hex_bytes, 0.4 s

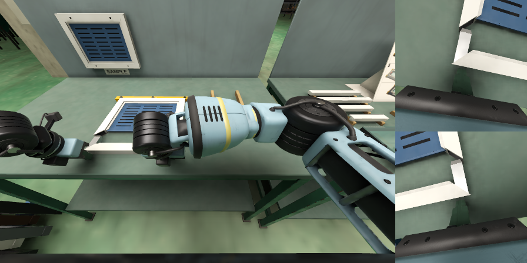R -91 391 246, 0 94 34, 100 0 -1, 0. L -381 392 248, 0 94 34, 100 0 0, 0. Base. Head 0 47. Camera 408, 0 73 68, 100 0 0

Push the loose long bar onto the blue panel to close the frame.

8587FF814800800800FFF8437FD8007E68017F5FFF800800800800800
